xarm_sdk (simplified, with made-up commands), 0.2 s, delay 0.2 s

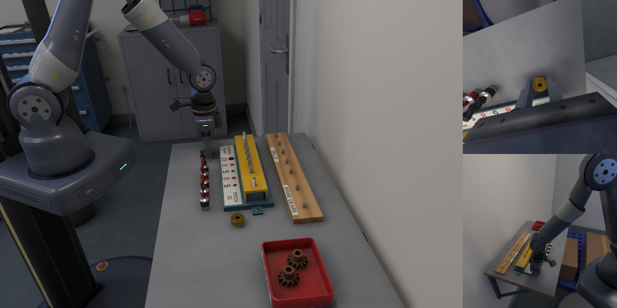R 346 258 16, -1 -1 -100, -50 86 0, 29. Base. Camera 815 -479 502, -41 76 -50, 90 44 -7
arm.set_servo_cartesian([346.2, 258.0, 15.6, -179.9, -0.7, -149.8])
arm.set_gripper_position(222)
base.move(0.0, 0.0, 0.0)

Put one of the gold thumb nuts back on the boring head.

arm.set_servo_cartesian([350.0, 260.4, 33.1, -179.9, -0.3, -146.2])
arm.set_gripper_position(2)
base.move(0.1, 0.0, 0.0)
